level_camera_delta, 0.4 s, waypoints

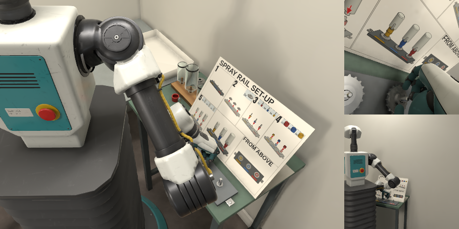R 111 822 556, -6 96 -26, 99 8 9, 17, tips 16 25 107, 17 69 108, 6 43 71, -10 41 63, -21 39 57. Base. Camera 1631, 0 72 69, 100 0 0

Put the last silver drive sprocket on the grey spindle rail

R488424601501447502499t501500500i500500500m500500503r500500502l500500503 B500500500
